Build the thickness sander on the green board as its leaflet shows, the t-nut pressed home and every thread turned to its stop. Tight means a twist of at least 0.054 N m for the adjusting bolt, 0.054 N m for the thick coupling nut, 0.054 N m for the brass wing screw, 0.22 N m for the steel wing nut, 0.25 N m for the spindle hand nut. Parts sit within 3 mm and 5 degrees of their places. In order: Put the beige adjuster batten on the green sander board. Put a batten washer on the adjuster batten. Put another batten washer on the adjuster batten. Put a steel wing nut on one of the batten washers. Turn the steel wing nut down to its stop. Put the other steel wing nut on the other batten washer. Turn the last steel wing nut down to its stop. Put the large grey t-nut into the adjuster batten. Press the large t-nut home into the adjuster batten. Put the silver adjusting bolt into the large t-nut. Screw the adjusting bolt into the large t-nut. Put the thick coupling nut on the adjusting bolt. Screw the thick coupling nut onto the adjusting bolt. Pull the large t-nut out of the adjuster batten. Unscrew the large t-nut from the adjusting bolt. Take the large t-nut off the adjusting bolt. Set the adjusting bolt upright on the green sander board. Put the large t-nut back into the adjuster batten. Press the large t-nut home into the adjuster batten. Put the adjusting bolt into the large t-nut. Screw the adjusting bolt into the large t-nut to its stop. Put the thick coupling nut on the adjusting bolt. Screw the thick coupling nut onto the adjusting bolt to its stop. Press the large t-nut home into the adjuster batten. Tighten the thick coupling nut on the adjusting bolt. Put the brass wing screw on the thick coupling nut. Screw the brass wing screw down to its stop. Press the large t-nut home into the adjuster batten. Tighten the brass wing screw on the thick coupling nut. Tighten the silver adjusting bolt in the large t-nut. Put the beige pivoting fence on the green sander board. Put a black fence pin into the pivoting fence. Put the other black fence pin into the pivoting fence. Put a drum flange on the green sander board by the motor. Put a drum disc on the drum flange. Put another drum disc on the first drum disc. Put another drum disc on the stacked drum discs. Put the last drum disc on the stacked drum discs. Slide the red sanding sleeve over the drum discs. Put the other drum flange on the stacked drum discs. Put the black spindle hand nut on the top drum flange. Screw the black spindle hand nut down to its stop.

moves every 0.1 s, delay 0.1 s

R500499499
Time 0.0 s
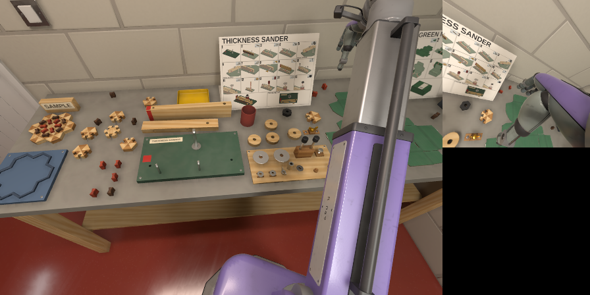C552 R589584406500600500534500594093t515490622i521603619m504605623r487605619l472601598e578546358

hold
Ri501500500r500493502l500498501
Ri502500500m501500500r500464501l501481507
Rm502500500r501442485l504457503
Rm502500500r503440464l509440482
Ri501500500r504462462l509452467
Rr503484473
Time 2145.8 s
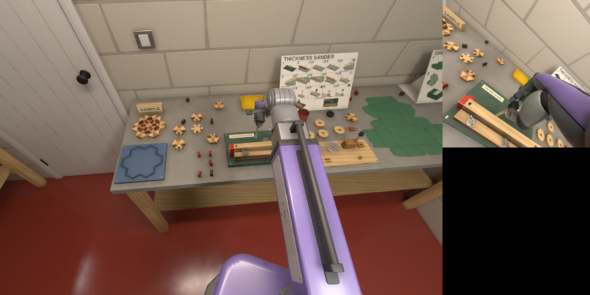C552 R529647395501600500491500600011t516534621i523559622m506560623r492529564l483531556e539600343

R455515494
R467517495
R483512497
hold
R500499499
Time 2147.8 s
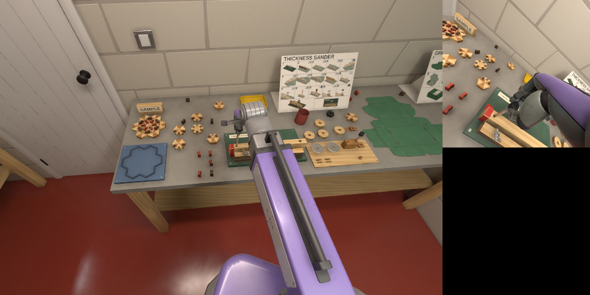C552 R512656393499600501491498600011t515534622i523559622m505560623r492529564l483531556e523608340

R501506499
R501505499
R500505499
R500504499
R501501499m500488494
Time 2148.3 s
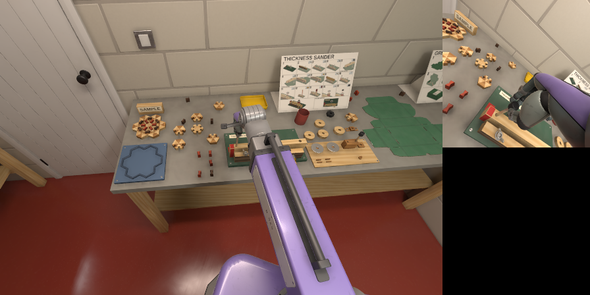C552 R512660393499600502491498600011t515533622i523559622m505560623r492529564l483531556e523611340

hold
hold
hold
R501505500
R501512500
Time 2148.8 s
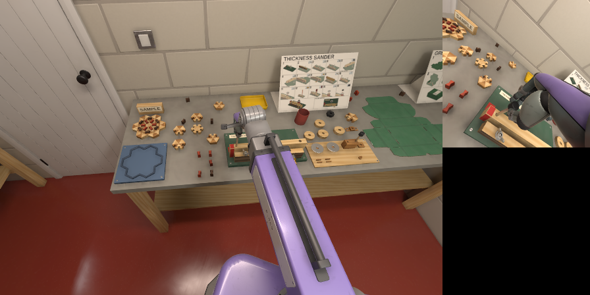C552 R512660393499600502491498600011t515533622i523559622m506560623r492529564l483531556e523612340

R500518500
R500520499
R500520500
R501520500
R500516500
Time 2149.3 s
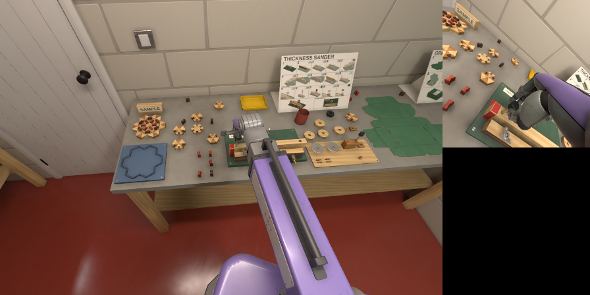C552 R511670393499600501491499600011t515533622i523559622m506560623r492529564l483531556e523619340

R500513500
R500509500
R501507500
R501506499
R501505499
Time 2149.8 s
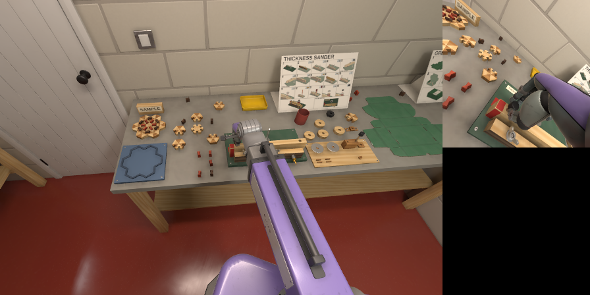C552 R511676394499600501491498600011t515533622i523559622m506560623r492529564l483531556e523624341

hold
hold
hold
R501502500
R501505500
R501506500
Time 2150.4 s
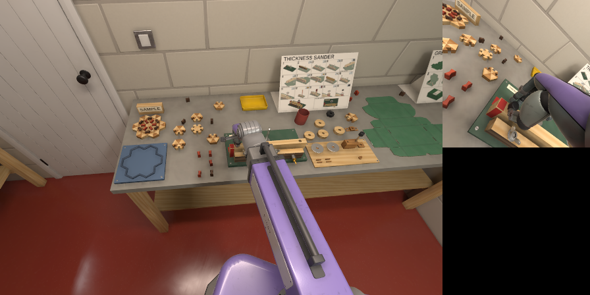C552 R511677394499600501491498600011t515533622i523559622m506560623r492529564l483531556e523625341

R501504499
hold
R500500499
hold
hold
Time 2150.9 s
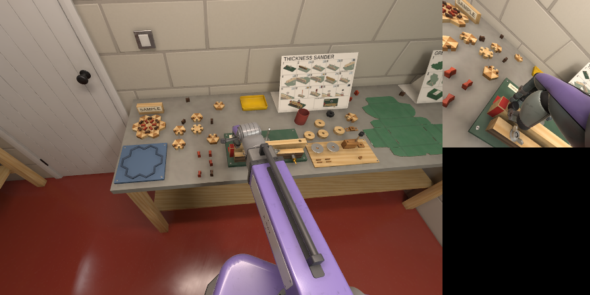C552 R511679394499600501491498600011t515533622i523559622m506560623r492529564l483531556e523627341

Rt501516494
Rt500508497i500498499m500494497r500500499
Rt499500500i500501500m500501500r500500501
Rt500499500r499500500
Rr500500499
Ri500501500m500501500r500500499
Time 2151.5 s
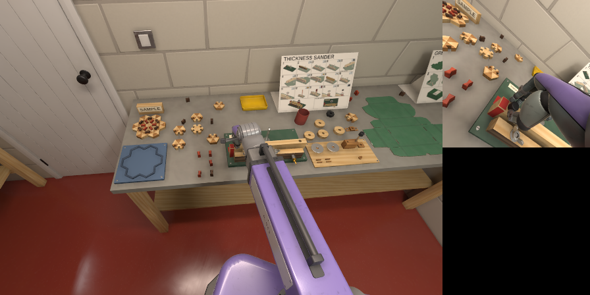C552 R511679394499600501491498600014t514531622i523560622m506561623r492529565l483530557e523627341

Rt500500499i500502501
Rt500496500i500505501m500505500r500500501l500500501
Rt500492500i500509501m500508500r500500504l500500506
Ri500508500r499502509l500499507
Rt500498500i500505500l499501509
Rr499501506l500501505
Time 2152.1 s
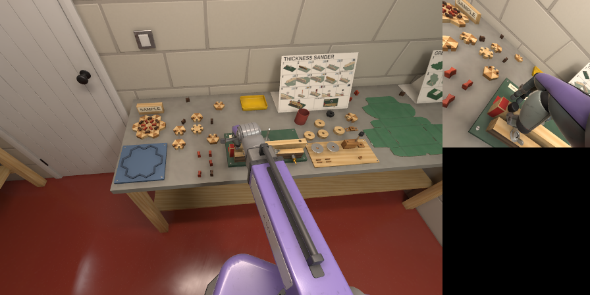C552 R511679394499600502491498600029t514524622i523568624m506569623r492529570l483530561e523627341

Rr500501503l500501503
Rr500501503l500501502
Rl500501502
Rl500501504
Rr500500501
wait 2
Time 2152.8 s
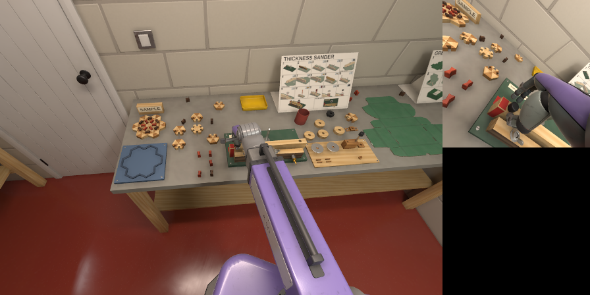C552 R511679394499600502491498600030t515525622i523570623m506570623r492531578l482532570e523627341

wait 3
R501490499t500499500i500501500m500501500
R504482500
R517479501
R532482502
R547487504
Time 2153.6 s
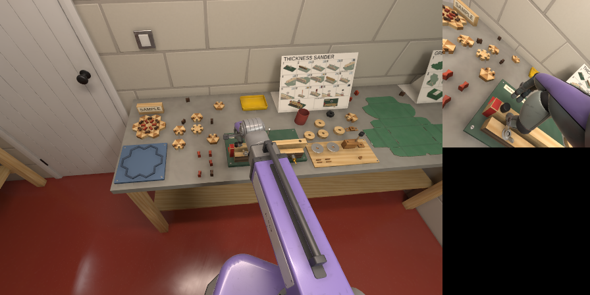C552 R515673394499600502491498600032t515524622i523571623m506571623r492531578l482532570e525623341

R556491505
R561494505
R561495505
R561496505
R561496505
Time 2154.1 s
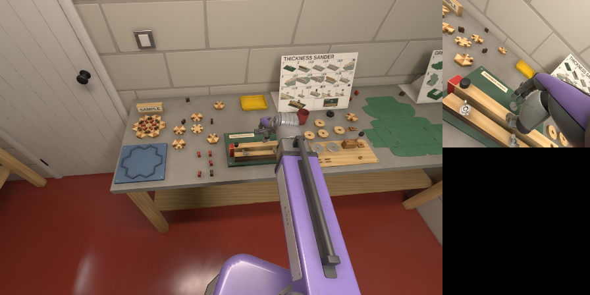C552 R543670397499600502491498600032t515524622i523571623m506571623r492531578l482532570e546619343

R561497505500501499500
R561497505
R560497505
R560497505
R560497505
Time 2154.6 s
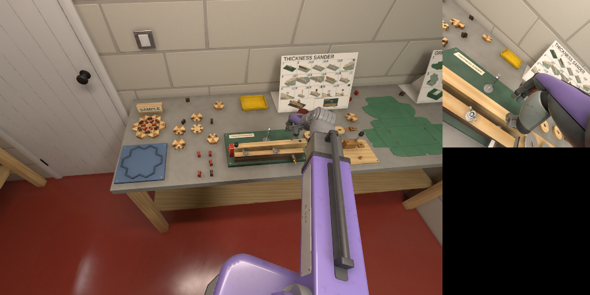C552 R573669399499600501491498600032t515524622i523571623m506571623r492531578l482532570e571619347

R561497505
R561498505499500499500
R560498505
R560498505
R559498505
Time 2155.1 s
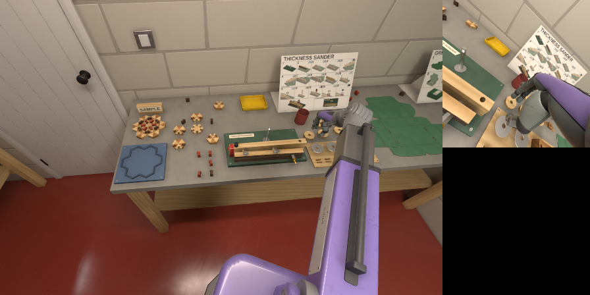C552 R604668402499600501491499600032t515524622i523571623m506571623r492531578l482532570e597618352

R560499505
R560499505
R560500505
R560500505
R560502505
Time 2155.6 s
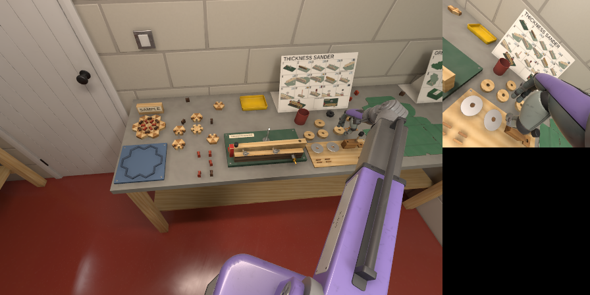C552 R634668405499600500491500600032t515524622i523571623m506571623r492531578l482532570e623617356

R557503504
R550508504
R538511502
R521508501
R507503499
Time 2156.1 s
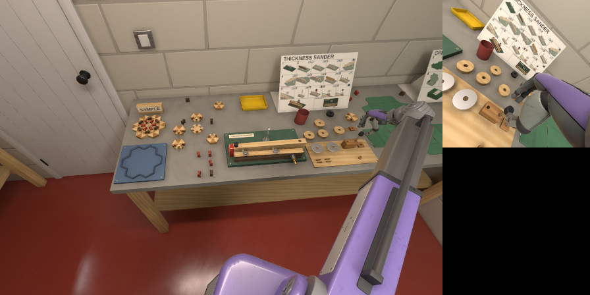C552 R659672407499600500491500600032t515524622i523571623m506571623r492531578l482532570e647621361

hold
R499499499
hold
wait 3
R498498499
hold
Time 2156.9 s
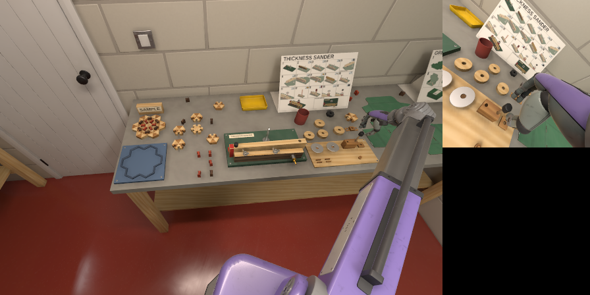C552 R659672407500600501491499600032t515524622i523571623m506571623r492531578l482532570e649621361

hold
hold
R499503499
R499508499
R498511500
R499511500499501500500
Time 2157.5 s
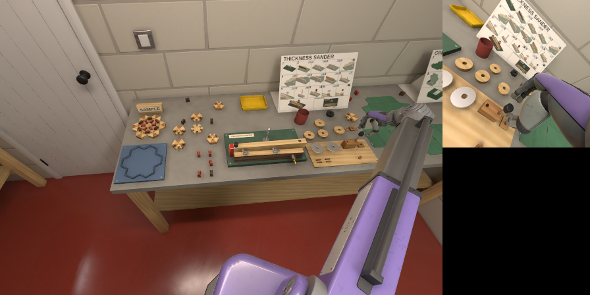C552 R659674407500600501491499600032t515524622i523571623m506571623r492531578l482532570e648623361

R499509499
R499507499
R499503499
hold
hold
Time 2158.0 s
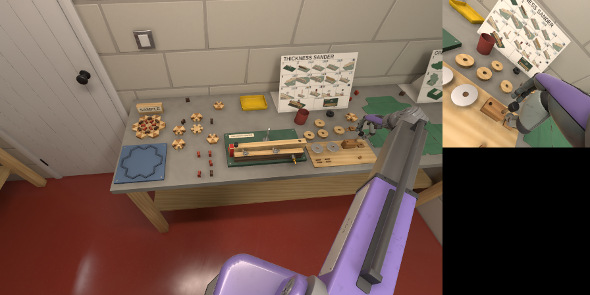C552 R658678408500600500492500600032t515524622i523571623m506571623r492531578l482532570e648626361

Rt500502500i500496500m500498500
R500499499t500505500i500493500m500495500
Ri500493500m500495500
Rt500504500i500493499m500495500
Rt500504500i500494499m500495500
Rt500504500i500495499m500495500
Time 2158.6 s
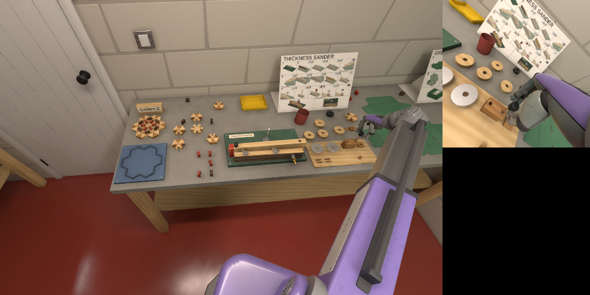C552 R658678408500600500492500600020t515529622i523563623m506566623r492531578l482532570e648626361

Rt500504500m500495500
Rt500499500i500497500m500494500
Rt500499500i500498500m500500499
hold
Ri500496499
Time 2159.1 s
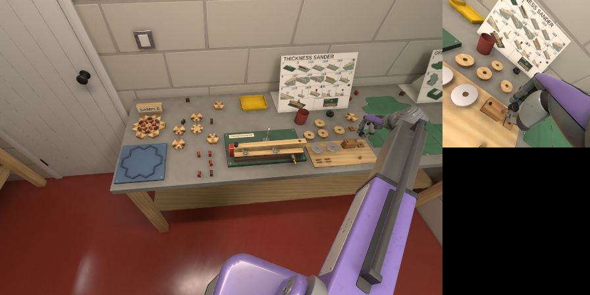C552 R658678408500600500492500600014t515529622i524558622m506560624r492531578l482532570e648626361

hold
Rt500503499i500499500m500501500
Rt501509498i499500500m500498500r500500498
Rt501511497i499498500m500496499r500499496l501500497
Ri499496499l502499496
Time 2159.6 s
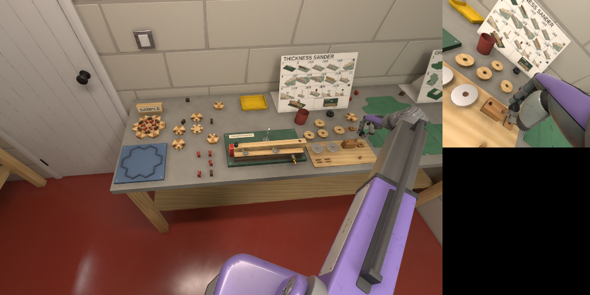C552 R658678408500600500492500600013t515531622i524556621m506562623r492531578l482532570e648627361

Rt501510497i499495499m500494498r500499496
Rt501511496i499494498m500493497r500499496l501499496
Rt501512496r500499496l501499496
Rt501513496i499494498m499492497r500499496l501499496
Rr500499496l501500496
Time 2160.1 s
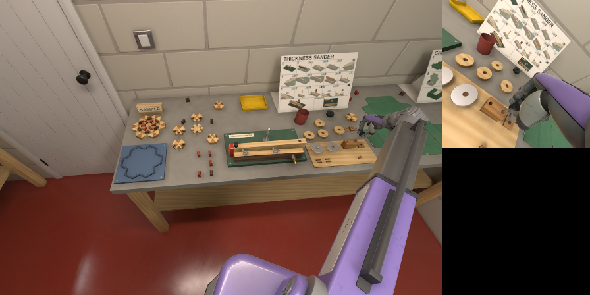C552 R658678408500600500492500600010t515533622i523554621m507561623r492530572l484530563e648627361

Rt501514495r500499496
Rm500491496r500499496
Rt501514495r500499496l500500498
Rm500490496r500500496
Rt501515495i499494498l500501499
Rr500500497l500501499
hold
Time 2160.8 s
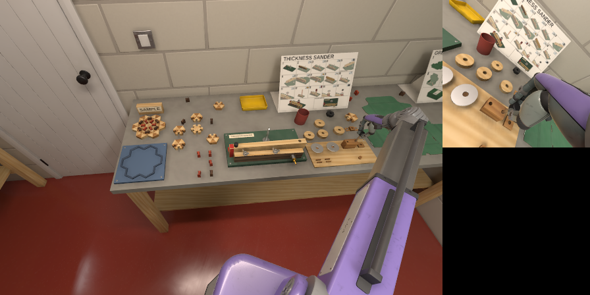C552 R658678408500600500492500600009t515533622i524554621m506561623r492528566l483530557e648627361

hold
Rt500508497i499497499m500494498
Rt500499500i500501500m500499500r500500501
Rm500501500
hold
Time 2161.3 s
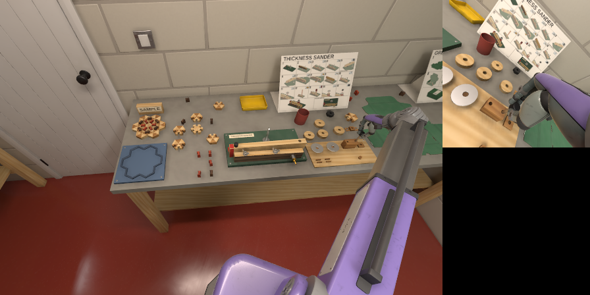C552 R658678408500600500492500600011t515532622i524554621m506562623r492528565l483531556e648626361

Rt500499500i500501501m500501500
Ri500501501m500501500
Rt500495499i500505501m500505499l500500501
Rt500492500i500512502m500508500r499501505l500499505
Rt500494500i500512501m500506500r499501506l499500509
